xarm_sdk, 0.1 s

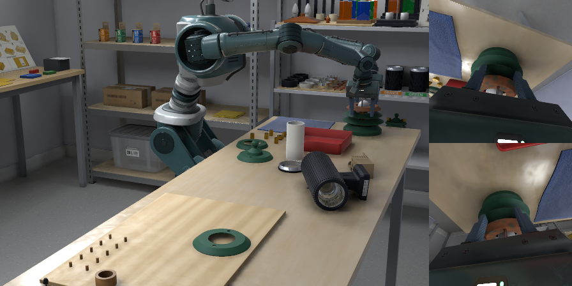R 605 6 843, 3 33 -94, -100 9 0, 61. L 618 137 843, -3 -34 -94, 99 -11 0, 60. Base. Camera 604 -2175 1311, -24 93 -27, 97 25 -1
right.set_servo_cartesian([604.8, 5.8, 842.8, -179.9, 19.5, -95.4])
right.set_gripper_position(468)
left.set_servo_cartesian([618.2, 136.6, 842.8, 179.7, 20.0, 83.8])
left.set_gripper_position(462)
base.move(0.0, 0.0, 0.0)

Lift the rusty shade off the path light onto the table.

right.set_servo_cartesian([605.8, 12.4, 842.8, -179.8, 19.6, -95.4])
right.set_gripper_position(467)
left.set_servo_cartesian([617.2, 130.0, 842.8, 179.7, 20.0, 83.7])
left.set_gripper_position(461)
base.move(-0.1, -0.1, 0.0)
